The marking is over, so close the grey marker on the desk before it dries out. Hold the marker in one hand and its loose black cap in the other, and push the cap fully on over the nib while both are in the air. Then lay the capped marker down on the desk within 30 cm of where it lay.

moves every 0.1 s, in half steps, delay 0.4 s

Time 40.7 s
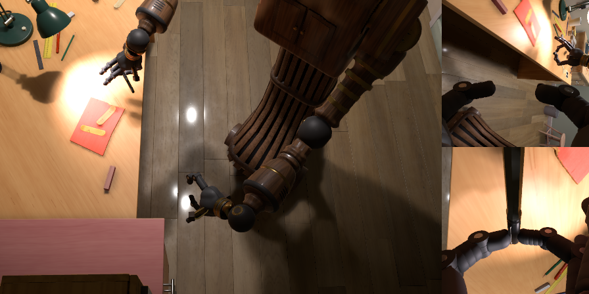C565 R430878504459591504422468445006t500486629i523577646m500510631r477577646e498799569 L503837369436554554488423562039t500529629i523397629m500472630r477397629e595800404

R491550510507492506500t500513492m500478481
R497542503t500514491m500476479
R500530500t500511494i500499501m500480484r500498501
R502518499t500508496i500497501m500485489r500496501
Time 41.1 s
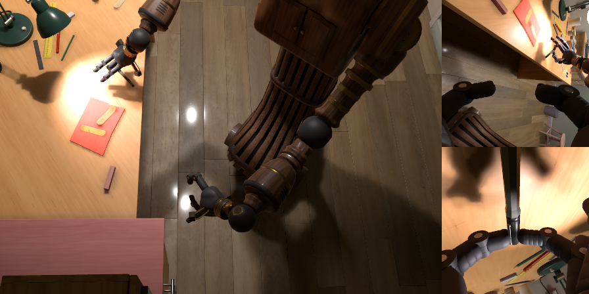C565 R424887511450586506438469428006t500486629i523578645m500510631r477578645e503802569 L503837369436554554487423563039t500529629i523397629m500472630r477397629e595800404

R503510503t500506497i500498501m500486490r500498501
R502508504t500507497m500485489
R500508500t500508496i500501499m500483487r500502499
R500508500500500500500t500510495m500480485
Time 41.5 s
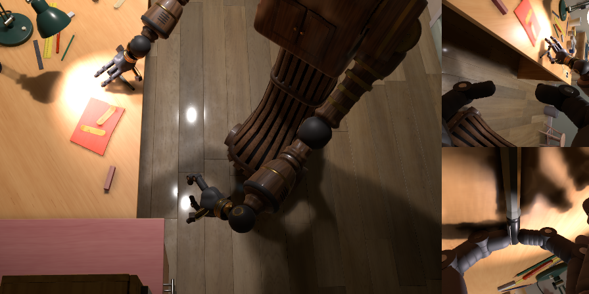C565 R423894512449586507439469427006t500486629i523576646m500510631r477575646e506807564 L503838370436554554488423562039t500529629i523397629m500472630r477397629e595800404

Rt500511494i500502499m500478483
R499506498t500513492m500476480
R499506498t500515491m500474478
hold
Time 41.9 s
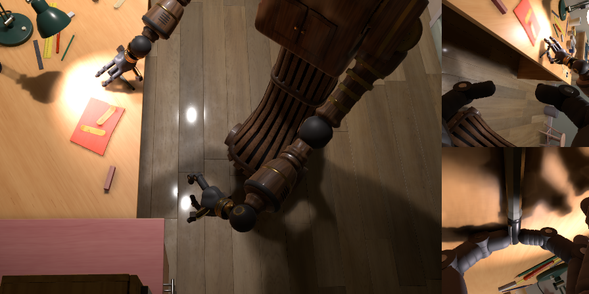C565 R424894512449586507439470427006t500486629i523576645m500510631r477577645e506808564 L503837369436554554488423562039t500529629i523397629m500472630r477397629e595800403

R500506500
L496500502
L494500501
hold
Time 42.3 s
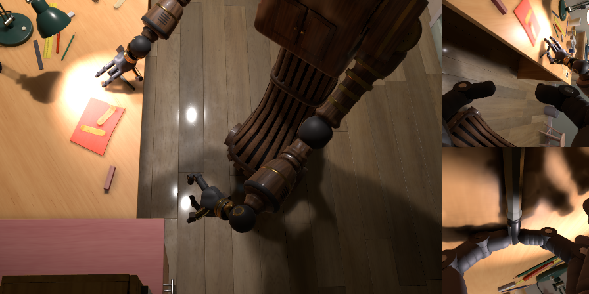C565 R424894511449586507439470426006t500486629i523578645m500510631r477577645e506808564 L504837369436554554487423562039t500529629i523397629m500472630r477397629e595800403

hold
L496500502
R498500501500500500500
hold
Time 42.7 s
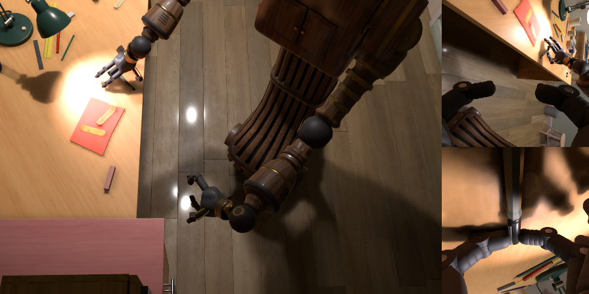C565 R424894511449586507439470427006t500487629i523578645m500510631r477577645e506807564 L503837369436554554488423562039t500529629i523397629m500472630r477397629e595800403

hold
R502500499 L504500498
R500498500500500500500
hold
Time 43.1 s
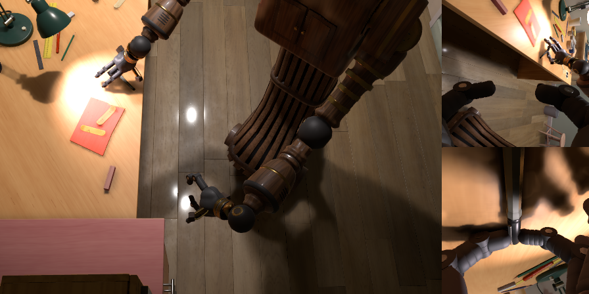C565 R423894512449586507439470427006t500487629i523578645m500510631r477577645e506807564 L502837369436554554488423562039t500529629i523397629m500472630r477397629e595800403

L499498503
R500500500
hold
Rt500508496m500485491
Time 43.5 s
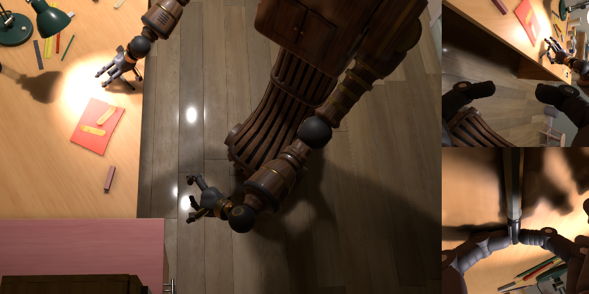C565 R423894512450586507439470427006t500487629i523578645m500510631r477577645e506807564 L503838369436554554488423562039t500529629i523397629m500472630r477397629e595800403

Rt500499500m500499500
Rt500498500m500501500
Rt500497500m500503500 L500500500
Rt500496500m500504499
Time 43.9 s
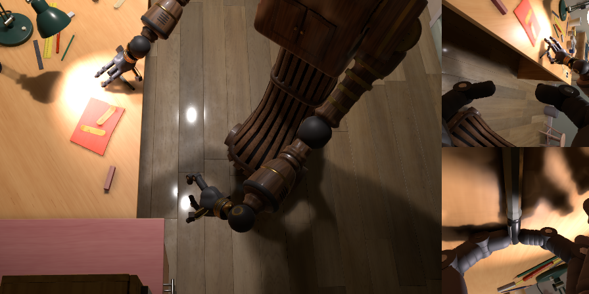C565 R423894512449586507439470427006t500486629i523578645m500510631r477577645e506807564 L503837369436554554487423562039t500529629i523397629m500472630r477397629e595800403

Rt500491501i500507497m500508499r500507497
Rt500489500i500516492m500508500r500513493
Rt500490500i500516490r500518490
Rt500492500i500512492r500516490
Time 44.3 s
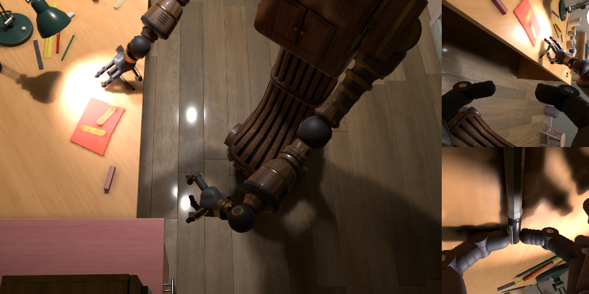C565 R423894512449586507439470427012t500484629i523578645m500513631r477577645e506807564 L503837369436554554487423562039t500529629i523397629m500472630r477397629e595800403

Rt500494501r500512491
Ri500505496r500507494
Rt500497501i500505496
hold
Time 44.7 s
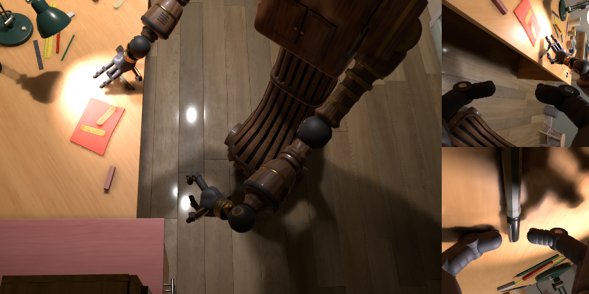C565 R423894511449586507439470427027t500475628i523594637m500520631r477597634e506807564 L503837369436554554487423562039t500529629i523397629m500472630r477397629e595800403

Rt500498502i500504497
Rt500499502i500504496r500501499
R502506504497500503500i500504496
R502500504t500500502
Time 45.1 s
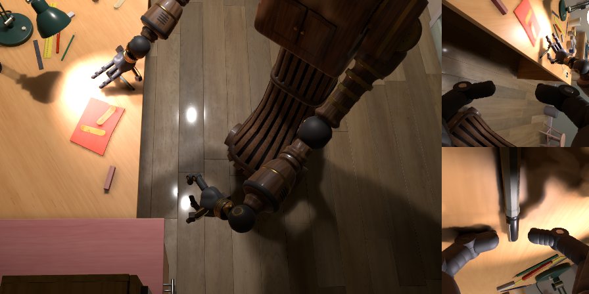C565 R423894511450586508439471427029t500474628i523598633m500520631r477602630e506807564 L503837369436554554487423562039t500529629i523397629m500472630r477397629e595800403

R502490504
R503470503t500500501
R511444500501502502500t500503500
R519426498504502500500t500503499
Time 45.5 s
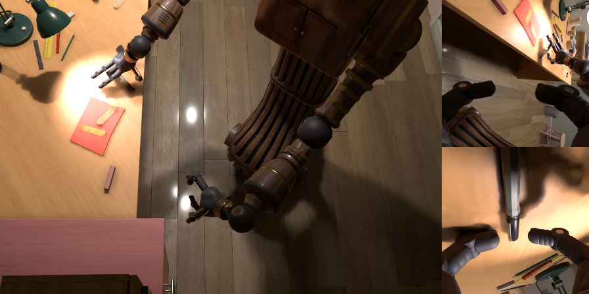C565 R424893512449586507439470427028t500475629i523602630m500520631r477602629e506807565 L503837369436554554488423562039t500529629i523397629m500472630r477397629e595800403

R530418498507500501500
R530428498507500501500
R523450497504500500500
R514472498
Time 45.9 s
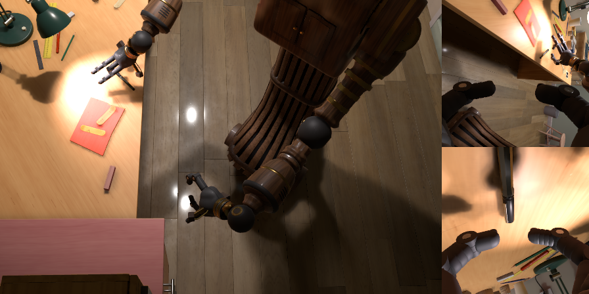C565 R427880512448585509439470427027t500476630i523602629m500520631r477602629e502800571 L503837369436554554488423562039t500529629i523397629m500472630r477397629e595800403

R506490499502500499500
hold
hold
hold
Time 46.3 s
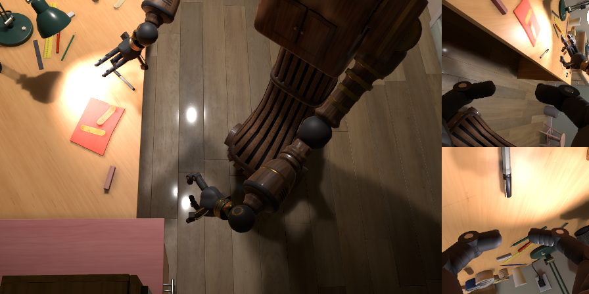C565 R431871511448584511439472426026t500477629i523602629m500520631r477602629e498791577 L503837369436554554488423562039t500529629i523397629m500472630r477397629e595800403

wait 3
R498500501
hold
R500498500
hold
hold
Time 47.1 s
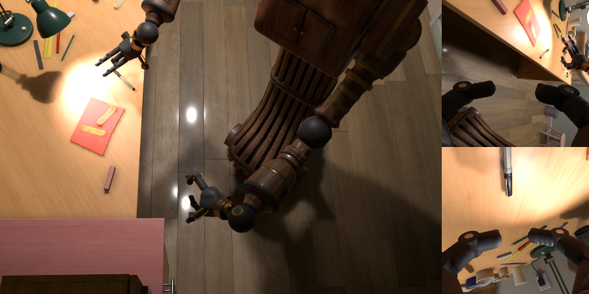C565 R431871511448584512439473426026t500477629i523602629m500520631r477602629e498792576 L503837369436554554487423562039t500529629i523397629m500472630r477397629e595800403

hold
hold
hold
hold
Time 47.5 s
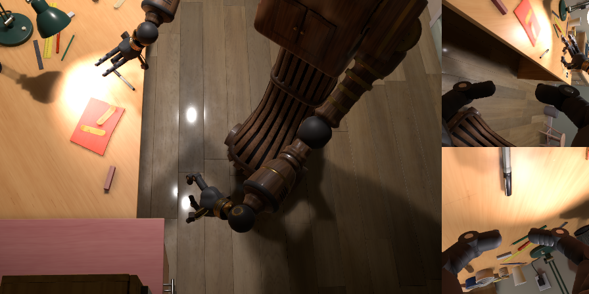C565 R431870511448584512439473426026t500477629i523602629m500520631r477602629e498792576 L503837369436554554487423562039t500529629i523397629m500472630r477397629e595800403

hold
hold
hold
hold
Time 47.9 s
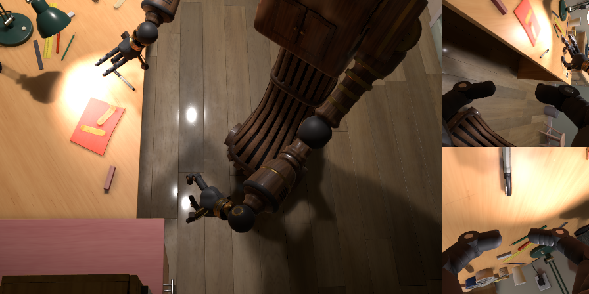C565 R431870511448584512439473426026t500477629i523602629m500520631r477602629e498792576 L503837369436554554487423562039t500529629i523397629m500472630r477397629e595800403

done
